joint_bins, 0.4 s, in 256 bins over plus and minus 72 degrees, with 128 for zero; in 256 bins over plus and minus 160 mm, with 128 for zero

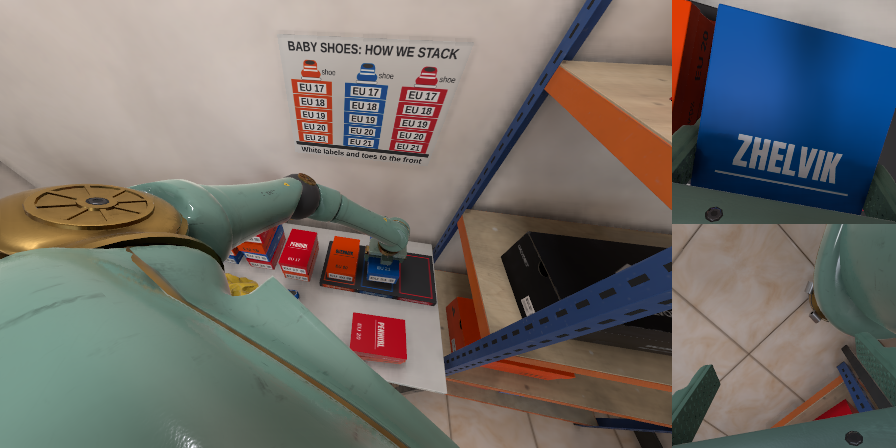R joints -10 19 -46 35 22 -15 35, 26 -310 561, 0 1 -100, 1 100 1, 110. L joints 60 21 -101 61 75 -65 -73, 500 193 820, 18 11 -98, 54 -84 0, 98. Torso joints 474. Base. Head 41 50. Camera 87 50 1506, 48 42 -77, 65 -76 0

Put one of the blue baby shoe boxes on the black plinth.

128 128 128 128 128 128 128 255 121 119 130 105 128 140 111 218 128 128 128 128 128 128
